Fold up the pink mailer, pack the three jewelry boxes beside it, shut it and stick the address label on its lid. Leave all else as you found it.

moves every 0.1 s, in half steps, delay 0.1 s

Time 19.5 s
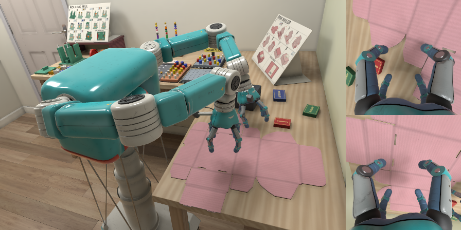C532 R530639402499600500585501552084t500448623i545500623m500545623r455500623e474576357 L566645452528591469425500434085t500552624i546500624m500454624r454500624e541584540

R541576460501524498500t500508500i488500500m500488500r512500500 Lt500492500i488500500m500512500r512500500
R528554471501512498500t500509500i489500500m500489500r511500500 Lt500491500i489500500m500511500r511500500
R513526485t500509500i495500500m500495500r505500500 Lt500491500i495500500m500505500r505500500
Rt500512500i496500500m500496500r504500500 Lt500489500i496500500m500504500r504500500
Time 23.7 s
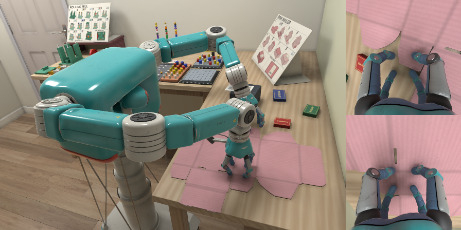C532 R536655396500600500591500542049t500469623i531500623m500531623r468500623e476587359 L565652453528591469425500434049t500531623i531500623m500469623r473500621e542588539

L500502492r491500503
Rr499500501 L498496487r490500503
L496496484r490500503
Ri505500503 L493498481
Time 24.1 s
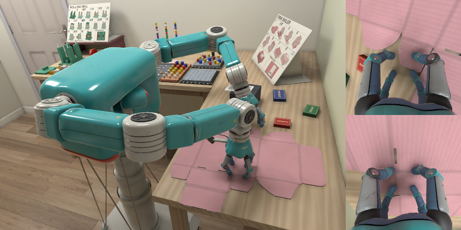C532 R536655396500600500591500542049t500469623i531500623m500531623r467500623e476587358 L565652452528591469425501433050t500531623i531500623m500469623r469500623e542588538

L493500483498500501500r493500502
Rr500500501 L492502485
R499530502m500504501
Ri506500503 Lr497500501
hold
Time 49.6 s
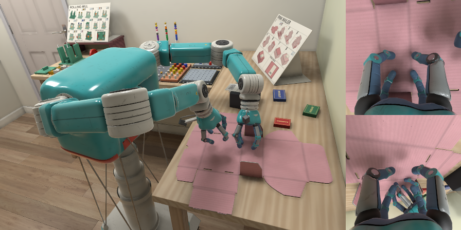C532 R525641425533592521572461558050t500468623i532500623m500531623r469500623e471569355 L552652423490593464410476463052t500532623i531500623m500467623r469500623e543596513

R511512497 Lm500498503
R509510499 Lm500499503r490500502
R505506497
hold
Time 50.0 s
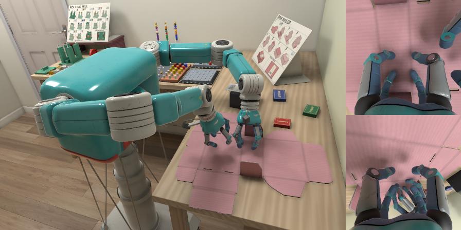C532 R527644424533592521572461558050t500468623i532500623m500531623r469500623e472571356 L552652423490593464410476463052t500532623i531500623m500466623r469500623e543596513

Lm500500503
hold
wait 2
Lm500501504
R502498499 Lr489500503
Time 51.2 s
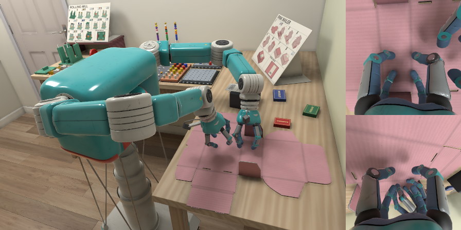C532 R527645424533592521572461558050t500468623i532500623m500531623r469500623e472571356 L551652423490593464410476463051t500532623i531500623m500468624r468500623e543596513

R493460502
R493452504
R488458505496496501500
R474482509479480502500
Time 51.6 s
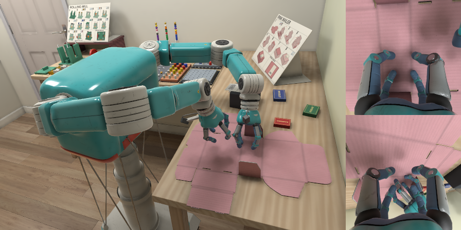C532 R526638424533592521572461558050t500468623i532500623m500531623r469500623e470567355 L551652423490593464410476463051t500532623i531500623m500468624r468500623e543596513

R460508513461464505500
R453522517453454509500
R449526516453452511500e521476567 Lm500501501
R449526516454452515500
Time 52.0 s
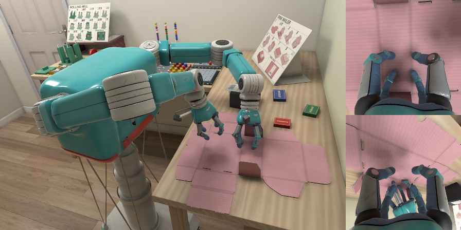C532 R516638427526597502553484583050t500468623i532500623m500531623r469500623e473560367 L551652423490593464410476463051t500532623i531500623m500468624r468500623e543596513

R451524516454452519500
R451524516456452522500
R451524516459452525500
R449524516460452529500
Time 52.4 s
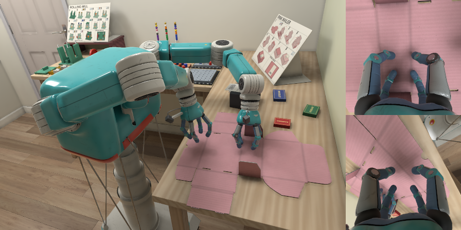C532 R506643429517596480523516596050t500468623i532500623m500531623r469500623e477559378 L551652423489593465410475463049t500532623i531500623m500469623r469500623e543596513

R452524514463456531500e518526564
R461520511475470522500e516536536 Lm500499502r489500503
R472516508488484513500e515544513
R486516504e511536499
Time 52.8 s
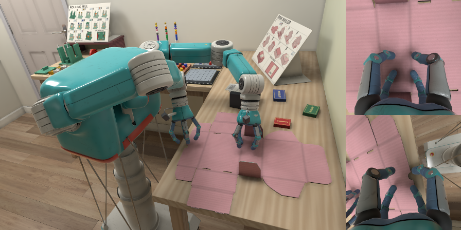C532 R496648432508591460488541590050t500468623i532500623m500531623r469500623e481564391 L551652423489593464410475463049t500532623i531500623m500469623r469500622e543596512

R496518501e509534499 Lm500498502
R501518498500500500500
R502512499
R509504499 Lm500497503r488500504
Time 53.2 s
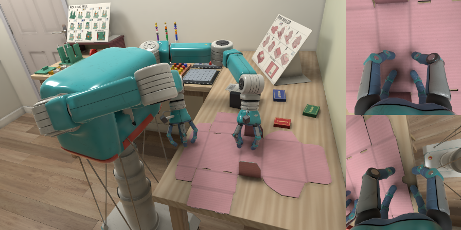C532 R494652433507591458485542589049t500468623i532500623m500531623r469500623e483571390 L551652423489593465410475463049t500532623i531500623m500469623r469500622e543596513

R514502496
R517500493m500502501
R517498493m500503501 Lm500496502
R512498495 Lr487500503
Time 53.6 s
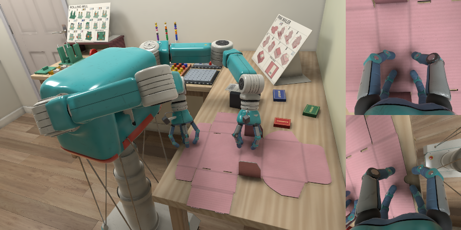C532 R496653432507591458485542589048t500468623i532500623m500530622r469500623e483571390 L551652423489593465410475463049t500532623i531500623m500470623r469500623e543596513

hold
Rm500502501
Lm500495502
Lr486500503
R512500495
R513500491504502495500
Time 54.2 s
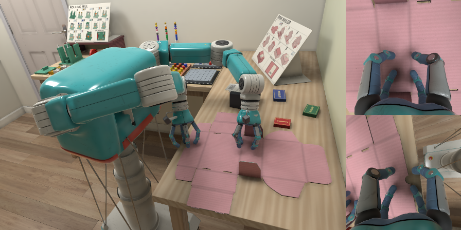C532 R496652432506591458483542589050t500468623i532500623m500531623r469500623e483571389 L551652423489593465410475464049t500532623i531500623m500469623r469500623e543596512

R510498486521502479500 Lm500494502
R506498481543502463500m500501501 Lr485500503
R504502480556504452500m500499501
R505506485558498455500m500496500 Lm500493502
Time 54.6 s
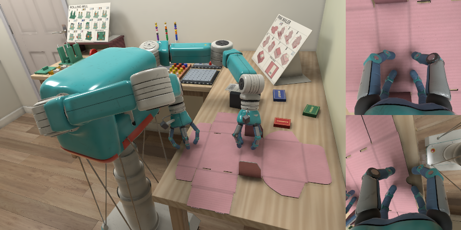C532 R496652430518595473487529595055t500468623i532500623m500537624r469500623e481570379 L551652423489593464410475464049t500532623i531500623m500469623r469500623e543596512

R516502490539464474500m500493499
R527500494516430490500m500491499e467496431 Lr484500503
R519494506503420497500m500491499
R505486516499428498500i502500502m500491498 Lm500492502
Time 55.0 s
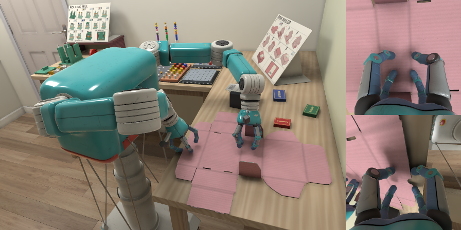C532 R497653429537593510465504594055t500468623i530500622m500537624r469500623e474570359 L551652423489593465410475464049t500532623i531500623m500469623r469500623e543596512

R507478512499456498500m500498499 Lr483500503
R511470504501484498500i496500500m500501500
R518466497i493500499 Lm500492503r482500503
R523466492i490500498m500502500
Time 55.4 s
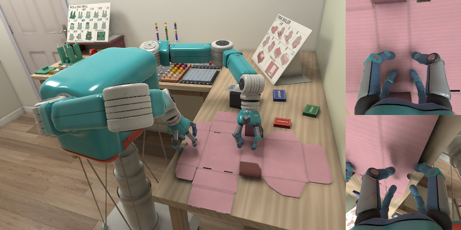C532 R498648432531592522436504577048t500468623i540500625m500530623r469500623e470565356 L551652423489593465410475464049t500532623i531500623m500469623r470500623e543596512

R532466491i488500498 Lm500491503
R538466491i485500498 Lr481500503
R545468489i480500497
R550472486i475500496 Lr480500503
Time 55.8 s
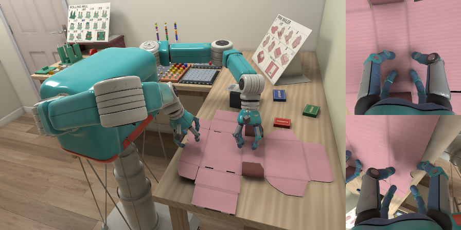C532 R501643430531593521437503577050t500468623i546500624m500531623r469500623e468562356 L552652423490593464410476464050t500532623i531500623m500468623r471500623e543596513

R557478484i470500495 Lr479500503
R561482485i466500494e497496497 Lr478500503
R559490487i467500494 Lm500495503
R560502487i468500494 Lr477500503
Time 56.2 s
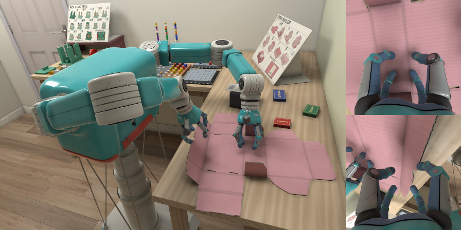C532 R509637427530593520437503578050t500468623i543500623m500532623r469500623e467559355 L552652423491593464410477464052t500532623i531500623m500466623r471500623e543596513

R554510487i478500495
R546508485i488500497 Lm500495504r477500503
R540510487i494500499 Lm500496504
R534512492i499500500 Lr476500503
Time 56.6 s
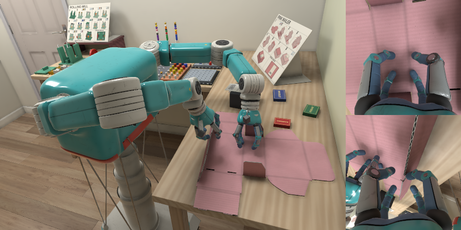C532 R520639424532592521436504577050t500468623i516500619m500532623r469500623e468564355 L552652423490593464410476463052t500532623i531500623m500467623r470500623e543596513

R528514492i503500501 Lm500496503
R525514493i506500502
R521514494i508500502 Lr475500503
R517514493i511500503 Lm500497503r475500502
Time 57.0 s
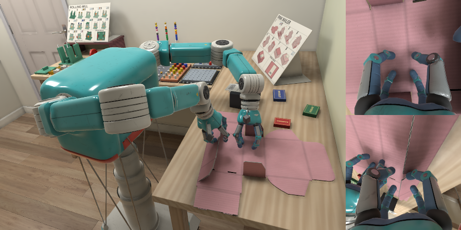C532 R525642423532592522436504577050t500468623i518500620m500532623r469500623e470567355 L552652423490593464410476463051t500532623i531500623m500467623r470500623e543596513

R515514492i512500503 Lr474500502
R515512492i511500503
R513510491i511500503
Ri512500503 Lm500498502r473500502
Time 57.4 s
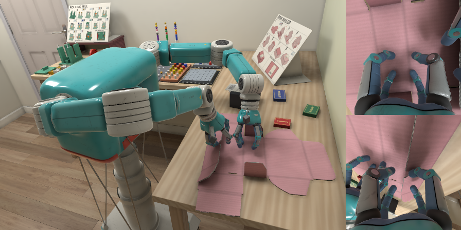C532 R527643423532592522436504577050t500468623i525500621m500532623r469500623e471568356 L552652423490593464410476463051t500532623i531500623m500467624r470500623e543596513

R507508492i513500504
Ri514500504 Lr472500501
Ri515500504
Ri517500505 Lm500499502
Ri518500505 Lr471500501
Ri519500505
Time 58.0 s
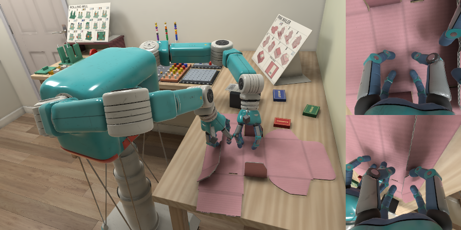C532 R527643423532592522436504577050t500468623i526500621m500532623r469500623e471568356 L552652423490593464410476463051t500532623i531500623m500467623r470500623e543596513

Ri520500504
Ri521500504 Lm500499502r471500501
Ri522500504 Lm500500502
Ri522500504 Lr470500501
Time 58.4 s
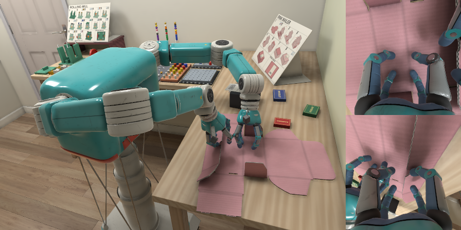C532 R527643423532592522436504577050t500468623i527500622m500532623r469500623e471568356 L552652423490593464410476463051t500532623i531500623m500467623r470500623e543596513

Ri523500504
Ri523500503
Ri524500503 Lr470500501
R502512492500498500500i524500503
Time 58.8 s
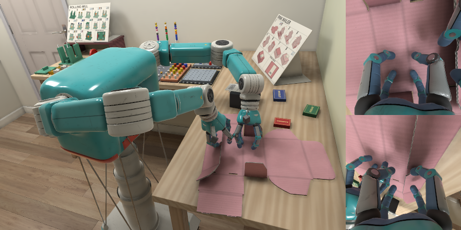C532 R527643423533592522436504577050t500468623i529500623m500532623r469500623e471568356 L552652423490593464410476463051t500532623i531500623m500468623r469500623e543596513

R510514486500490500500i525500503 Lr469500501
R521516479499482502500e500518492
R521516479498486499500i525500503
R515516486 Lm500499501
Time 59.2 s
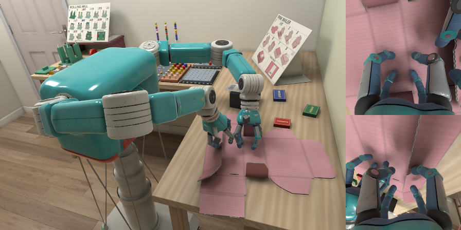C532 R529643422530592525430504571050t500468623i533500623m500532623r469500623e471569355 L551652423490593464410476463050t500532623i531500623m500468623r470500623e543596513

hold
Lr468500501
Ri521500503 Lr467500501
Ri520500503
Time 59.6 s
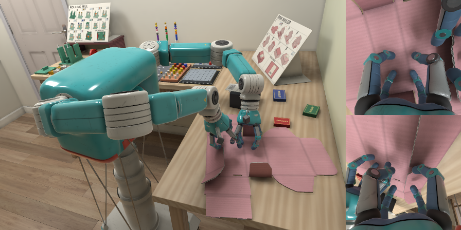C532 R529643421530592525429504571050t500468623i534500623m500532623r469500623e471569355 L552652423490593464410476463050t500532623i531500623m500468623r470500623e543596512

hold
Lr466500501
R507516492i519500503 Lt500496500i497500500m500503501r483500503
R487496494500498500500 Lt500495500i495500500m500505501r498500502
R464470502i518500503 L492532506m500505500r502500501
R449450509 L498514501501500502500t500496499i495500499m500503500r503500500
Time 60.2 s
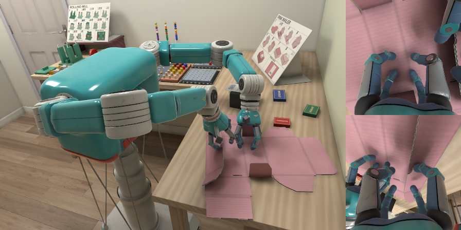C532 R526640421529593524429504571050t500468623i546500626m500532623r469500623e469567353 L551653423488593465410475463040t500527623i528500623m500474622r472500622e543596513

R445440508i503500500 L505494497499500498500t500491497i489500496m500508498r511500498e500490500
R438450477i495500499 L509468505t500500499i499500500m500498502r500500502
R428464442i485500498e431468439 L507442517497502497500t500502501i502500501
R422482422i483500498e416482426 L491430516497524489500m500496502r495500502
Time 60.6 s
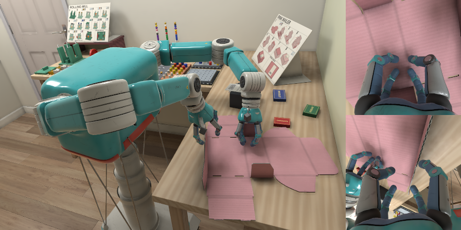C532 R513630416530592525429504570050t500468623i545500625m500532623r469500623e458559345 L553647425489593464410476464036t500524622i524500622m500475623r476500623e544592515

R423496418i487500498e413494429 L478430512498548479500t500502501
R437510433i492500498 L460440509499560475500
R455516455 L444452512500564473500
R475512478 L435466516499566475500
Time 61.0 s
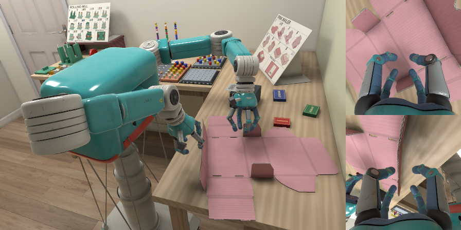C532 R500631403530592525429504570050t500468623i533500623m500532623r469500623e445558335 L546635427492594467400490498039t500526623i526500623m500474623r473500623e544587516

L432472517499566475500
R498500499 L428480516501564475500
L426488515501564475500e497480495
L424494515503566478500e498482493
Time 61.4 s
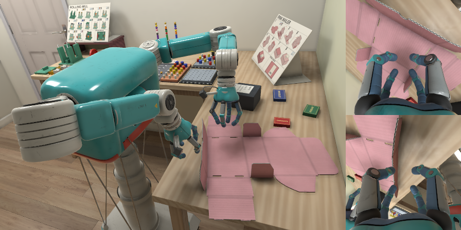C532 R498632401530592525429504570050t500468623i532500623m500532623r469500623e442559332 L530630430495596471414511551039t500526623i526500623m500474623r473500624e543581517

L426500517502564480500
L441506513502546486500
L460510509502524492500
L477508506
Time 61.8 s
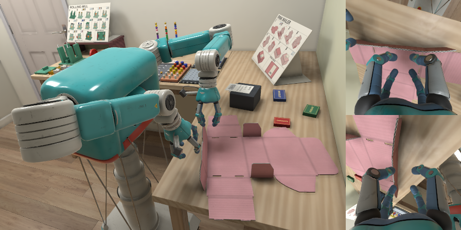C532 R498632401530592525429504570050t500468623i532500623m500532623r469500623e442559332 L518631433496597474437518576039t500526623i526500623m500474623r473500624e543580515

L491502501500502500500
L498498501
hold
hold
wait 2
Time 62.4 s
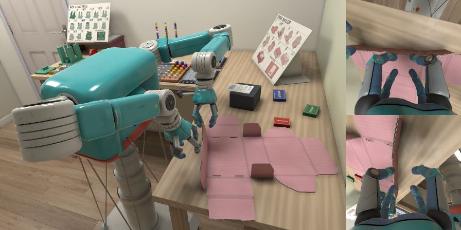C532 R498632401530592525429504570050t500468623i532500623m500532623r469500623e442559332 L516632433496597475439518577039t500526623i526500623m500474623r473500624e543580515

R498496501 L498498501
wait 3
R498498499 L493518489500496500500t500495500i495500500m500506500r506500500
L487538479500494500500
L488548478t500495500i495500500m500506500r506500500
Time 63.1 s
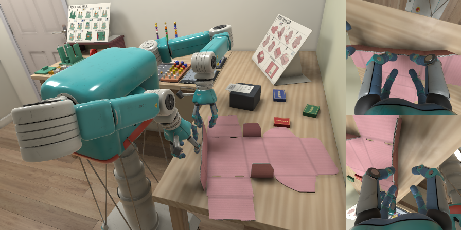C532 R498632401530592525429504570050t500468623i532500623m500532623r469500623e441559332 L515635432497597475438518576035t500524623i524500623m500476624r475500624e543582512

L495546484t500495500i495500500m500506500r506500500
L502528492t500495500i495500500m500506500r506500500
L505508497t500495500i495500500m500506500r506500500
L507498498t500495500i495500500m500506500r506500500
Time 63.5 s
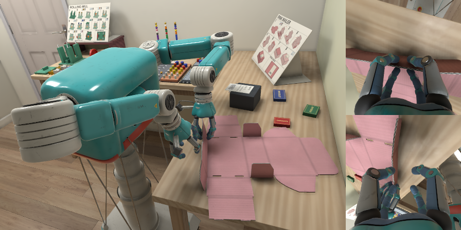C532 R498632401530592525429504570050t500468623i532500623m500532623r469500623e441559332 L515643429497597475437518576024t500519623i520500623m500482624r481500624e543586509

L506498500t500495500i495500500m500506500r506500500
Lt500495500i499500500m500506500r507500500
Lt500498499m500507499r507500499
Lt500500499m500507499r507500499
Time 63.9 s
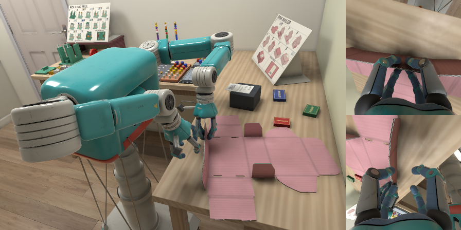C532 R498632401530592525429504570050t500468623i532500623m500532623r469500623e441559332 L516643429497597475437518576011t500513624i515500624m500489624r489500624e543587510

Lm500507499r507500499
hold
Lt500491496i486500494m500513492r513500492
L500496500t500482490i474500484m500524481r524500481
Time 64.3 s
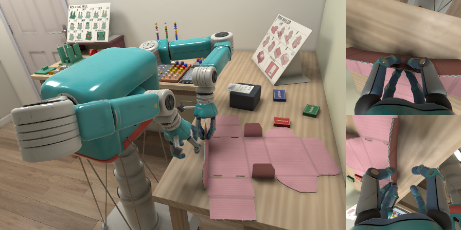C532 R498632401530592525429504570050t500468623i532500623m500532623r469500623e441559332 L516643428497597474437518576008t500514623i516500623m500493624r493500624e543587510

R495494503 L498494501t500476484i468500475m500532470r532500470
R478478510 L479494506500506500500t500479485i472500478m500530472r531500472
R457464516 L456496514500514500500t500481486i474500480r530500473
R441466522 L443498516500518500500t500481487
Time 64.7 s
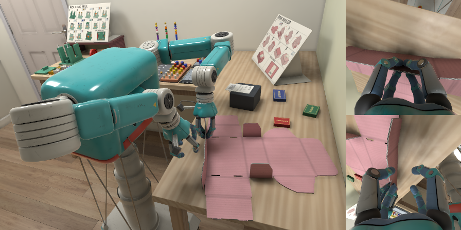C532 R496630402530592525429504570050t500468623i532500623m500532623r469500623e440558332 L515642429497597475438518577001t500509621i510500621m500495623r494500623e543586510

R437476522e475474501 L443498516500516500500e499494491
R449488518 L457498512500512500500
R464494514e488468513 L470498510500510500500
R478496512e483426541 L477498508500508500500
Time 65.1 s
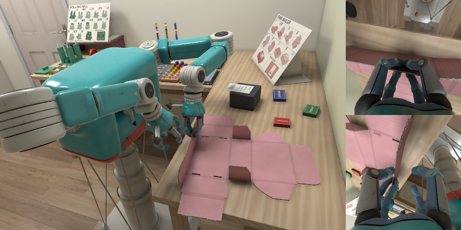C532 R485625406530592525429504570050t500468623i532500623m500532623r469500623e435553332 L504642432494597475448519583001t500509621i510500621m500494622r494500623e543585508

R488496505e482424545 L477498508500506500500
Re489460524 L477496508499506502500
L486498504t500482487i475500481m500531472r531500472
L496498501
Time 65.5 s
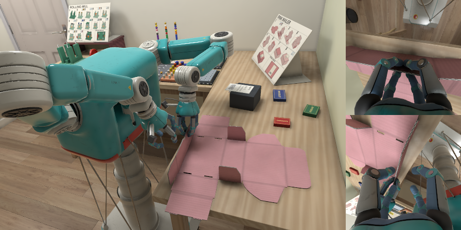C532 R481625407530592525429504570050t500468623i532500623m500532623r469500623e432541339 L499642433493597475452519586001t500509621i510500621m500494622r494500623e543586507

hold
hold
R498510472479506506500 L498504501
R499522443457512512500 L496510501
